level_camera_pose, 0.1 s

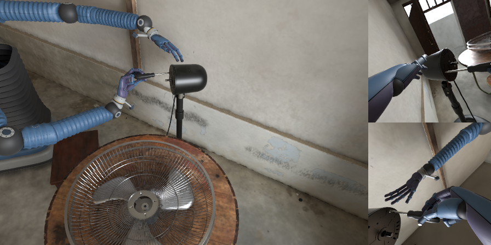R -168 791 1042, 86 -51 0, -33 -55 76, 17, tips 16 27 144, 23 56 142, 7 61 143, -9 36 58. L -71 788 1175, 17 85 -50, -83 40 38, 5, tips 62 -120 84, 26 -137 132, -5 -143 138, -21 -132 135. Camera 1616, 3 73 68, 100 -5 0
R458698511586449500467445576017t500500500i500500500m500500500r500500500 L482697544517585450417540538005t500500500i500500500m500500500r500500500

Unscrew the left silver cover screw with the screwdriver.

R458698511586449500467444576002t502525498i498491497m499483492 Lt500499500r500499500
